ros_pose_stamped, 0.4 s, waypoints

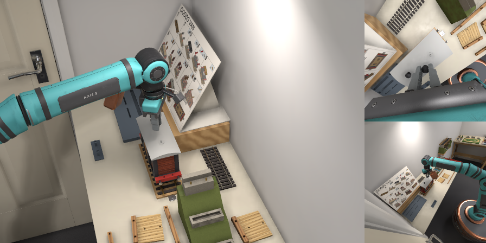R 804 -33 227, 0 1 -100, -66 -75 0, 17. Base. Camera 353 -1095 1243, 34 67 -66, 87 -48 -4
pose: {position: {x: 0.8043, y: -0.0331, z: 0.2266}, orientation: {x: -0.935, y: 0.355, z: 0.001, w: 0.002}}
gripper: {position: 0.0173}
base: {forward: 0.0000, left: 0.0000, turn_left: 0.000}

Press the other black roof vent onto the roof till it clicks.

pose: {position: {x: 0.8027, y: -0.0602, z: 0.2040}, orientation: {x: -0.933, y: 0.359, z: 0.002, w: 0.002}}
gripper: {position: 0.0075}
